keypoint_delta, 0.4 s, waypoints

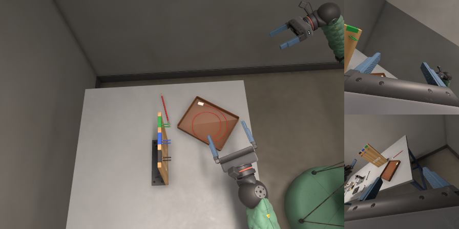R 376 930 792, -90 36 -26, -10 39 91, 110. L 117 850 346, -32 -13 94, 91 -34 26, 110. Camera 1137, -7 90 44, 100 7 0

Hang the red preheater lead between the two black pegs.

R500500500500500500500500500 L505532513445534510466529454
